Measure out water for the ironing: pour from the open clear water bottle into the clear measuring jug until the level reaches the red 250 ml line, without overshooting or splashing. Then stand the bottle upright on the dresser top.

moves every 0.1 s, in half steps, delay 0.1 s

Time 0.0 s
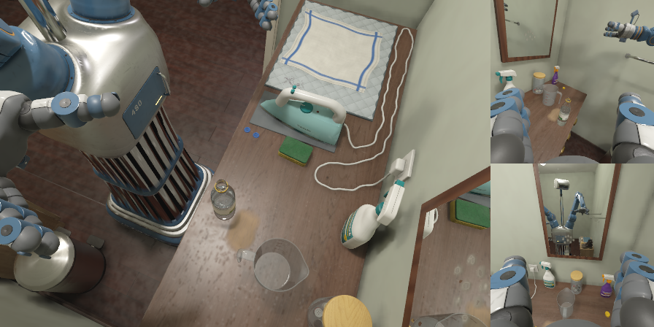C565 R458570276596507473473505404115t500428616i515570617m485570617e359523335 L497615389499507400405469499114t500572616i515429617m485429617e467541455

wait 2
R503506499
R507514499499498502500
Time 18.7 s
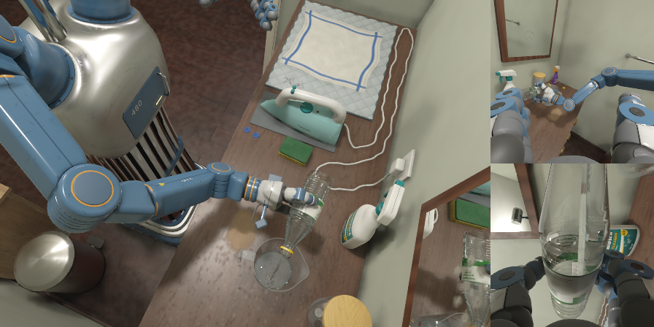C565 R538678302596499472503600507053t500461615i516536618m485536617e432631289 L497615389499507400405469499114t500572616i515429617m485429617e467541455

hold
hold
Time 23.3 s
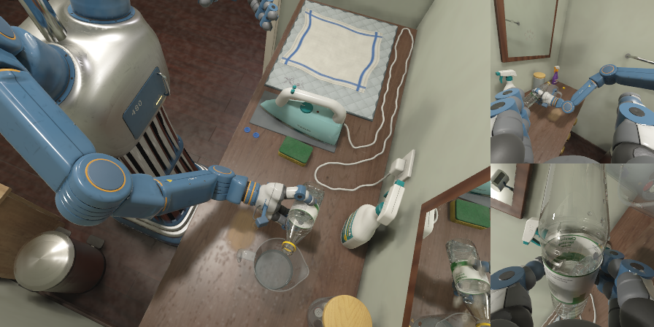C565 R537687301595509470479590461053t500461615i516536618m485536617e438625292 L497615389499507400405469499114t500572616i515429617m485429617e467541455

R483496507469496514500e503482495
R478498509467496513500
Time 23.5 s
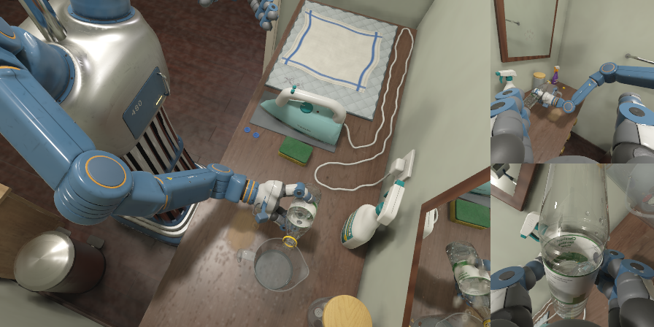C565 R535686302595511470475583451053t500461615i516536618m485536617e438623291 L497615389499507400405469499114t500572616i515429617m485429617e467541455

R474498512467494513500
R470498512467492513500
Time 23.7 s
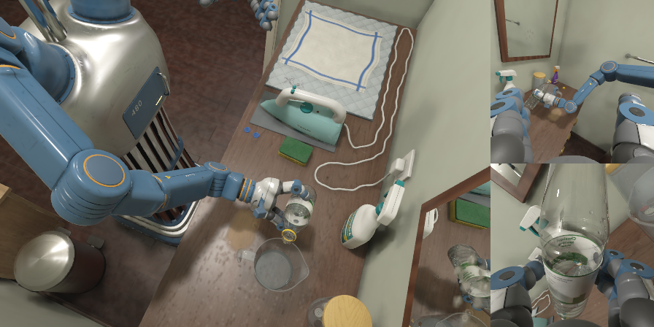C565 R533686303595512471472575440053t500461615i516536618m485536617e439621291 L497615389499507400405469499114t500572616i515429617m485429617e467541455

R466500515468492511500
R464502516468492511500
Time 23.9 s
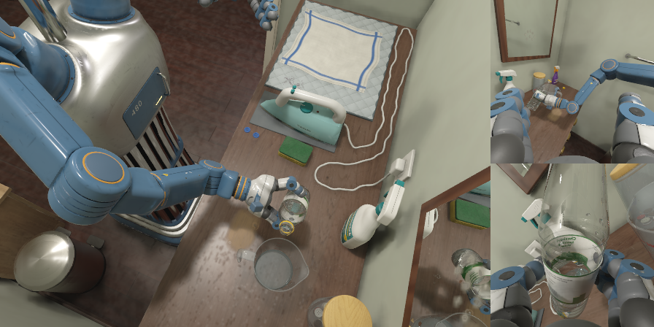C565 R529686304595513472470565430053t500461615i516536618m485536617e439618290 L497615389499507400405469499114t500572616i515429617m485429617e467541455

R463502518468492511500
R460504518468490511500
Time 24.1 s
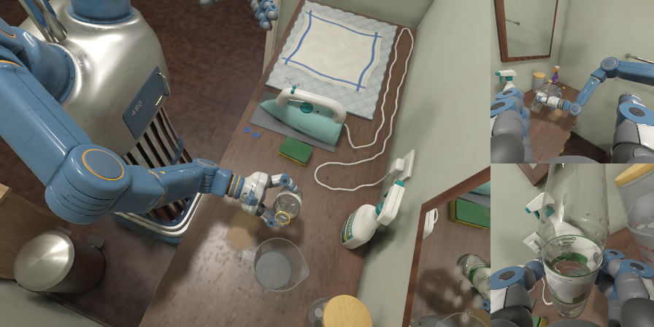C565 R525687306595514473470555422053t500461615i516536618m485536617e440616290 L497615389499507400405469499114t500572616i515429617m485429617e467541455

R456506521468490511500
R455508520468488511500
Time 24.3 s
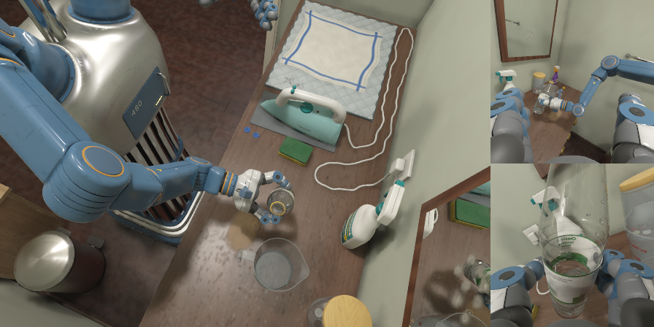C565 R521687308596515475471543415053t500461615i516536618m485536617e440614291 L497615389499507400405469499114t500572616i515429617m485429617e467541455

R452512521471488510500
R451516523471488510500
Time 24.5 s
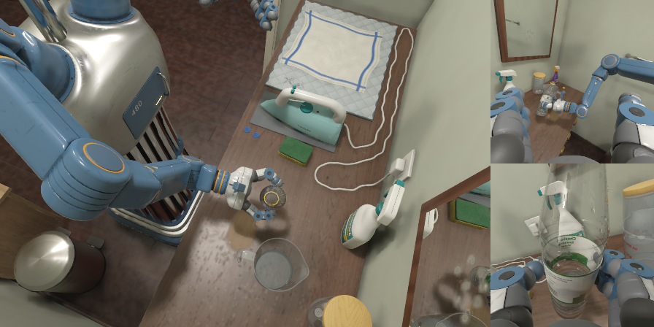C565 R516688311596517478473531409053t500461615i516536618m485536617e441613291 L497615389499507400405469499114t500572616i515429617m485429617e467541455

R451520523471488510500
R455524520472488508500
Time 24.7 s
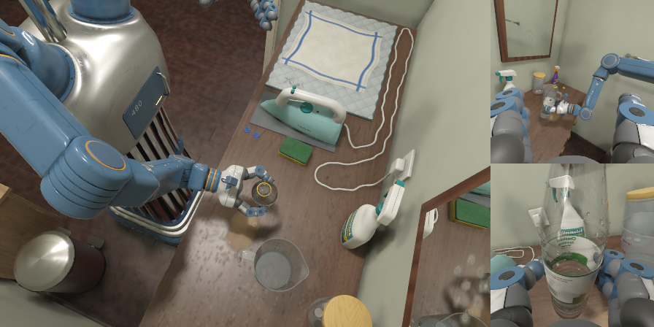C565 R511691313596518480476520405053t500461615i516536618m485536617e442612292 L497615389499507400405469499114t500572616i515429617m485429617e467541455

R457530519477490507500
R465536517482492505500
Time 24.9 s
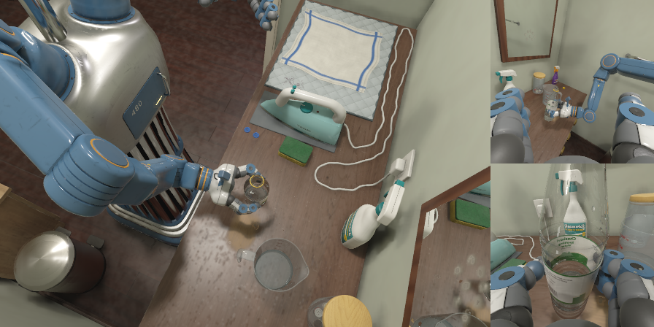C565 R506693315597519482480509402053t500461615i515536618m485536617e443614293 L497615389499507400405469499114t500572616i515429617m485429617e467541455

R474540512487494505500
R484536506492496503500
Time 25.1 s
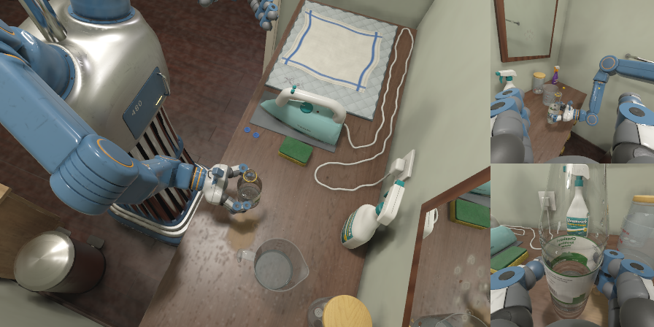C565 R502698317597520484483503401053t500461615i515536618m485536617e443617294 L497615389499507400405469499114t500572616i515429617m485429617e467541455

R492528503
R497518501
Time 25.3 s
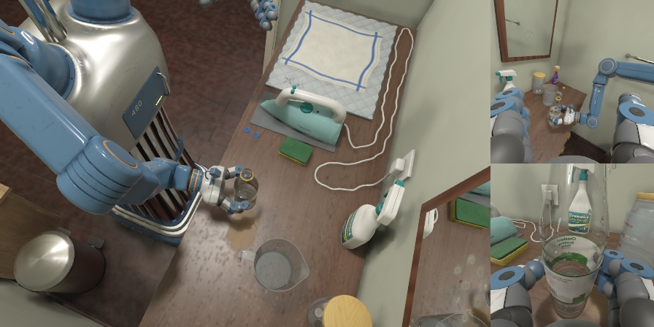C565 R501702317597521485484500401053t500461615i515536618m485536617e443620295 L497615389499507400405469499114t500572616i515429617m485429617e467541455

R500510500
R500506500499500502500
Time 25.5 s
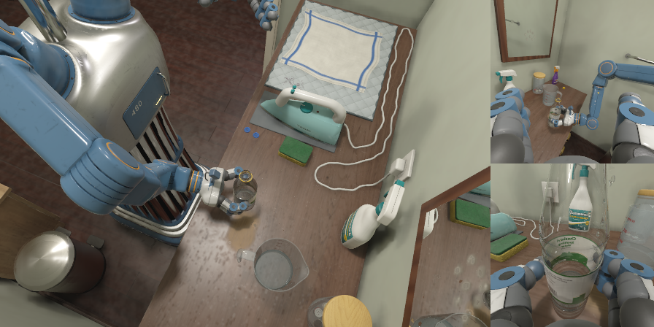C565 R501703318597521485484500401053t500461615i515536618m485536617e443622295 L497615389499507400405469499114t500572616i515429617m485429617e467541455

hold
R497500501
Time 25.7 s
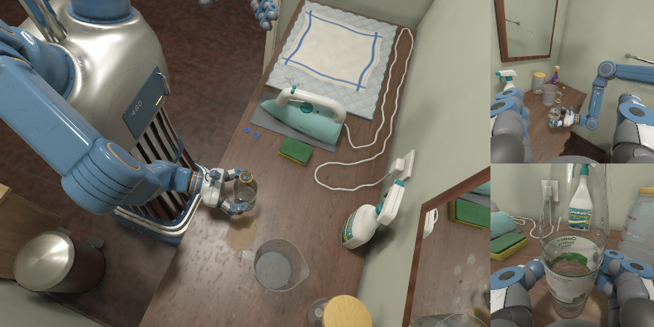C565 R501704318597521485484500401053t500461615i515536618m485536617e443622295 L497615389499507400405469499114t500572616i515429617m485429617e467541455

hold
hold
